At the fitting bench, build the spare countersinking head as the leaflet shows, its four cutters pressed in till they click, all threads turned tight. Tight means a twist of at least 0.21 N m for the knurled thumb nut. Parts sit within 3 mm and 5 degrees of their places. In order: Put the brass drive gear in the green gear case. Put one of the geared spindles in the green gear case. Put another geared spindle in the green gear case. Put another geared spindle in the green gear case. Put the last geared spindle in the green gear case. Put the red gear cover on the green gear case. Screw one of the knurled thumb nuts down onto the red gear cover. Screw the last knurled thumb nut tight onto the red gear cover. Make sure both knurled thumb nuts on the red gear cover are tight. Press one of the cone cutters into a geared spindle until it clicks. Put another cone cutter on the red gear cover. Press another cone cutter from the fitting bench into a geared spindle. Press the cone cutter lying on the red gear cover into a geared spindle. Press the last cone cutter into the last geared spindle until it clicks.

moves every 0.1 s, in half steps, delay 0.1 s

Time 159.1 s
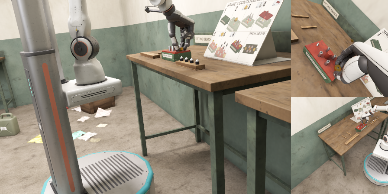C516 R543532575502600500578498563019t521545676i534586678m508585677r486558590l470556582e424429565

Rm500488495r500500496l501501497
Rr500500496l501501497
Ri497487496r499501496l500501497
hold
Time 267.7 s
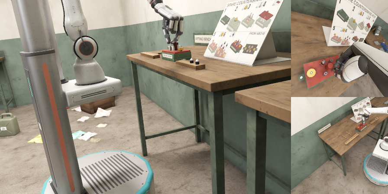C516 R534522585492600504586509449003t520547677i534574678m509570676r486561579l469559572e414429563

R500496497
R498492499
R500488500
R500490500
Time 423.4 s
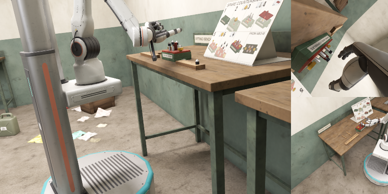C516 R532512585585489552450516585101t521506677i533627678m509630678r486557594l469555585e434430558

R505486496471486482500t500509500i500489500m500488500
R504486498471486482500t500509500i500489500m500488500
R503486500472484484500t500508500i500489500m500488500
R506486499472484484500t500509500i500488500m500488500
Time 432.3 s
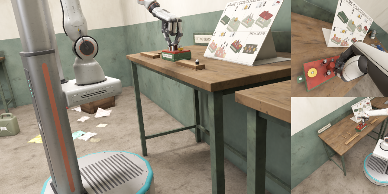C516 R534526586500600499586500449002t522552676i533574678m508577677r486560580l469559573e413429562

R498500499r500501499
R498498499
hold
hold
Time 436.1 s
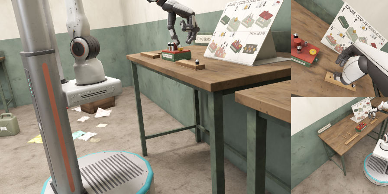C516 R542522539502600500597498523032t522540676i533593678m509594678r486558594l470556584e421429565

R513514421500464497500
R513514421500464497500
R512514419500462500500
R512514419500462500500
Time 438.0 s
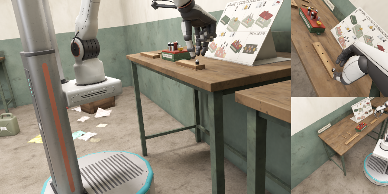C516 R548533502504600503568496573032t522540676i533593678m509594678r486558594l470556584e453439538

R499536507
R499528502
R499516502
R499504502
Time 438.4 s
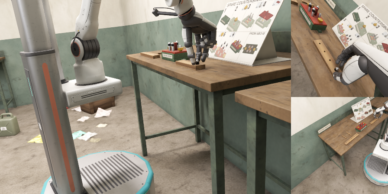C516 R548539503503600503568496573032t522540676i533593678m509594678r486558594l470556584e454440537

hold
Rt499500500
Rt499502500i500499500m500498500
Rt500504500i500497500m500495500
Rt500504500i500497500
Rt500504500i500496500m500495500
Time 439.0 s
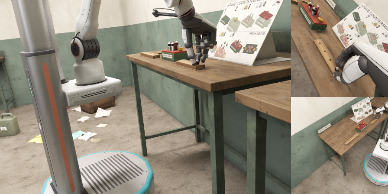C516 R548539503504600503568496573026t522543676i533591678m509590678r486558594l470556584e454440537

Rt500504500i500496500m500495500
Rm500495500
Rt500504500i500496500m500495500
Rt500504500i500496500m500495500
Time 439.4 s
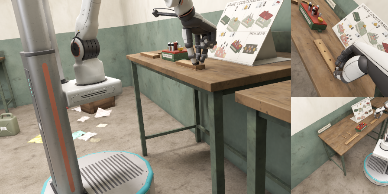C516 R548539503503600503568496573017t522546677i533586678m509584678r486558594l470556584e454440537

Rt500504500i500496500m500495500
Rt500505500i500496500m500495500
Rt500505500i500496500m500495500
Rt500503500i500496500m500495500
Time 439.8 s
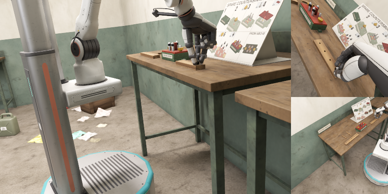C516 R548539503503600502568496573009t522550677i533581678m509578678r486558594l470556584e454440537

Rt499500499i500496500m500500499
Ri500495500m500501499
Rt500506499i500500499m500497499
Rt500510498i499499499m500494499r500500497l500500498
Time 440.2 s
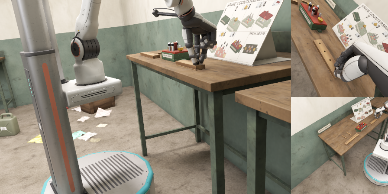C516 R549539503503600503568496573007t522549677i534578678m509578678r486558594l470556584e454440537

Rt501512497i499499499m500493498r500500496l501500496
Rt501512497i499496499r500500496
Rm499493497r500500496l501501496
Rt500512496i499495498r500500496l501501496
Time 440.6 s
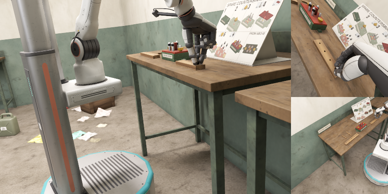C516 R549539503504600503568496573005t522551677i533579678m509577679r486557589l470556580e454440537

Rr500500496
R499498502t500512496r500501496l500501497
R499480502t500509498i499497499m500495498r499501496l500501497
R498460506r499501496l500501497
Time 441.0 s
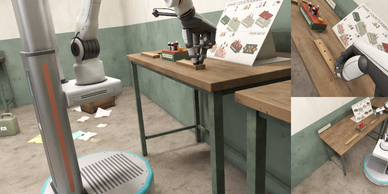C516 R548538503503600503568496573005t522551677i533579678m509576678r486558584l470558576e454440537

R496444528r499501496l500501497
R496442555l500501498
R496454580
R495472598t499510497i499496499r500502499l500501499
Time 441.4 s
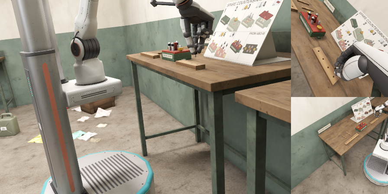C516 R548527514504600502568496573005t522551677i533580678m509577679r486559580l469559573e448435545

R493482604t499511497m499494497
R494482606t499512496i499494498m499493496r500502499
R494482606
R494482606
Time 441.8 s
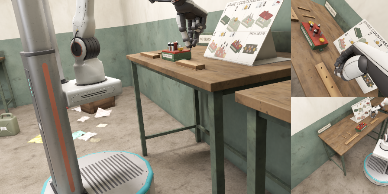C516 R547523536504600502568496573004t522552677i533579678m508576678r486560580l469560572e439431555

R495480602m500495498
R493480604
R493482604
R494482606
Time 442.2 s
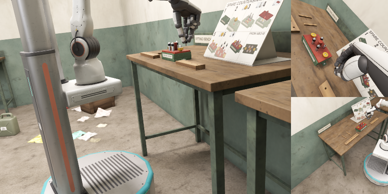C516 R546519559504600502568496573004t522552677i534579678m508576678r486561580l469560572e430429562

R493482604
R495482602504500498500
R494484599
R496490588
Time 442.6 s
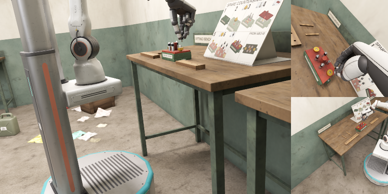C516 R545516581504600502568496573004t522552677i534580678m508576678r486561580l469560572e424429565

R497508556
R498524526
R499520507
Rt500509497i499495498m500495498
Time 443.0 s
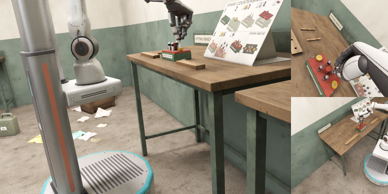C516 R544519589504600503568495573004t522552677i534580678m508576678r486561580l469560572e423429565

Rt500507498m500496498
hold
hold
Ri499496499
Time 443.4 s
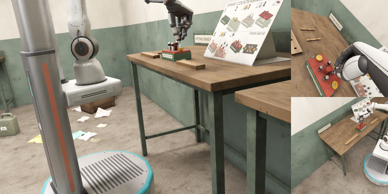C516 R545519589504600503568494573004t522552677i534579678m509576678r486561580l469560572e423429565

R500500497
hold
hold
hold
R500506497498500499500
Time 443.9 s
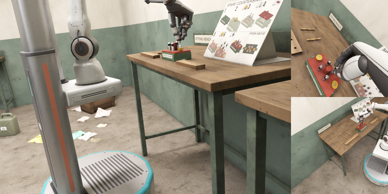C516 R545519589504600503568494573004t522552677i534579678m509576678r486561580l469560572e424429565

R498512496
R498510499498500499500
hold
hold
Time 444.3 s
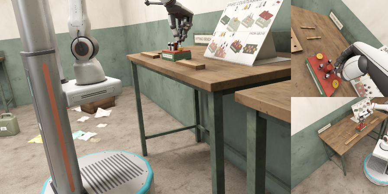C516 R545521588505600502568495573004t522552677i534579678m509576678r486561580l469560572e424429565

hold
R498504499
R498508499
R498506499
hold
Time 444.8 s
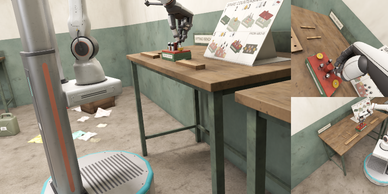C516 R545522588505600502568495573004t522552677i534579678m509576678r486561580l469560572e424429565

Rt499508498i499495498m500497499
hold
hold
R500504500
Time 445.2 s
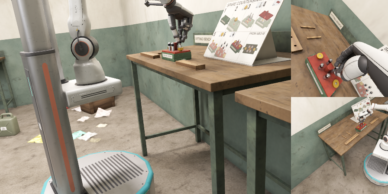C516 R545522588505600502568495573004t521552677i534579678m509576678r486561580l469560572e424429565

R500506500
hold
Rt500509497
R498502499t501510497i498494498m500496498
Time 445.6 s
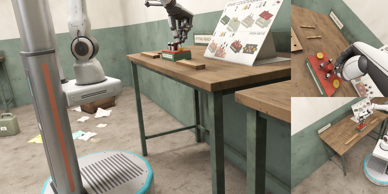C516 R545523588505600502568495573004t521552677i534579678m509576678r486561580l469560572e424429565

Rt501512497m500495498
R498504499t501514496i498492497m500494497l501499501
R498512499t502522492i498488495m499490495r500500501
R500522500t502526490i497486494m499488494
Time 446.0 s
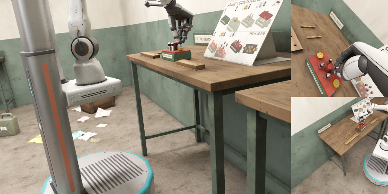C516 R545524588505600502568495573003t522553677i534579678m509576678r486561580l469559573e424429565

R500528500t502527490i497486494m499488494r499501500
R499530502i496485494r499501499
Rt503527490i497488496m499488494l500501499
R500522500499500502500
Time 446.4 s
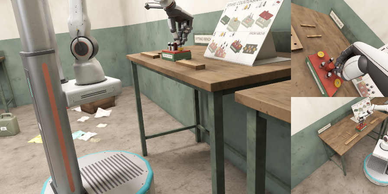C516 R544526588506600503568494573001t521554676i534579677m508573676r485561580l469559573e425429565

R500510500
R502494501
R502492501
hold
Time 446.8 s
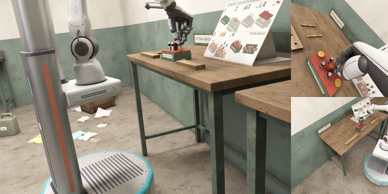C516 R544526588505600502568495573000t522557676i534582679m507569675r485561580l469560572e425429565

Rt502517494i497487495m501497498r500501499
Rt502518493i497486495m501496498
Rt501515495i498489496m500497499
Rt500505499i499496499m499499500r500499500
Rt499500500i499500500m499500500
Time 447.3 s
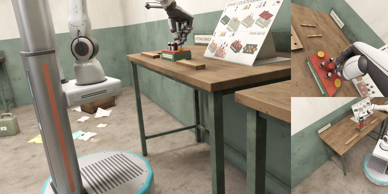C516 R545526588505600502568495573000t522556676i535582679m508569675r486562579l469560572e425429565

Rt500499500i499501500m500501500
Rt500499499i499502499m500502499
Rt500498499i500502499m500503499
Rt500494500i500504500m500510501r500499502l500499502
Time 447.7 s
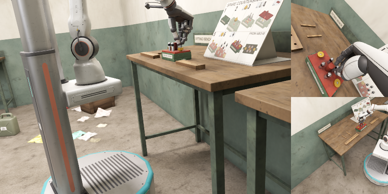C516 R545525588505600502568495573002t522554676i534585679m507570675r486561579l469560572e425429565

Rt500487500i499510499m501519502r500496504l501496504
Rt500487501m501524503r500498509l500498506
Rt500492501i499505500m501514502r500499506l502497505
Ri500500501m501505501r500500504l501499507
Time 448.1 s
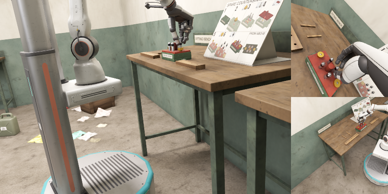C516 R545525588505600502568495573031t522541676i533594678m508592677r486558586l469557577e425429565

Ri500498500r500500503l501499506
Rr500500503l500501504
Rr500500503l501500502
Rr500500503l501500501
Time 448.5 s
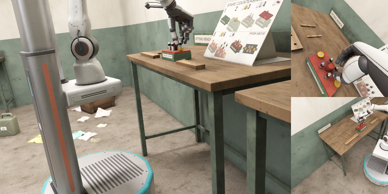C516 R545525588505600502568495573032t522540677i533593678m509594677r486558591l469556584e425429565

hold
Rr500500502
hold
R498496499
R498486499
R500476500
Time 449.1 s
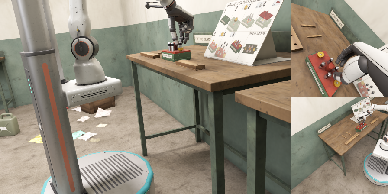C516 R545524588505600502568495573032t522540677i533593678m509594677r486557593l470556584e424429565

R499472502
R497474500
R498484499
hold
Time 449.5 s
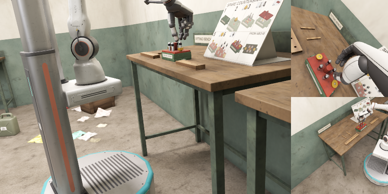C516 R544519588505600502568495573032t522540677i533593678m509594677r486557593l470556584e423429565

R500500500
hold
R500496500t500497499i500503500m500502500
R498480499t500496499i500504500m500504500
R494462498t500496500i500504500
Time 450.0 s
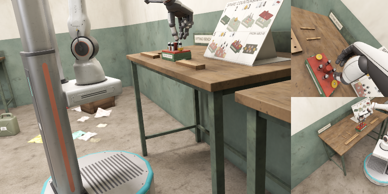C516 R545519588505600502568495573034t522539676i533594678m509595677r486557593l470556584e423429565

R476440494
R459428488
R439432484
R432446480
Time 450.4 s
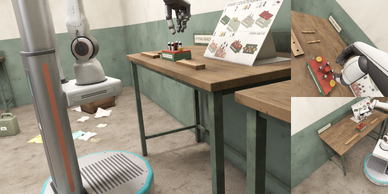C516 R539505587506600502568494573040t521535677i533597678m509598677r486558593l470556584e412429566

R443462486
R460476489
R481490495
R494496498
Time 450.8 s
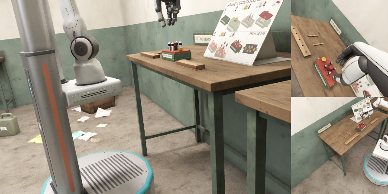C516 R528498584506600502568494573041t522535677i533597678m509598677r486558593l470556584e402431568

hold
hold
hold
hold
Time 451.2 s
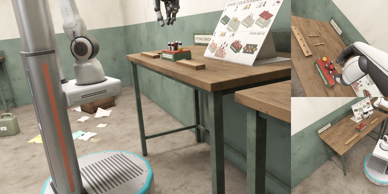C516 R527498584505600502568495573041t522535677i533597678m509598677r486558593l470556584e403431567

hold
hold
hold
hold
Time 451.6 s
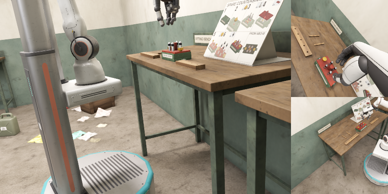C516 R527498584505600502568495573041t522535677i533597678m509598677r486558593l470556584e403431567

hold
hold
hold
hold
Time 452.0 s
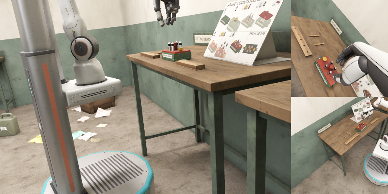C516 R527498584505600502568495573041t522535677i533597678m509598677r486558593l470556584e403431567

done
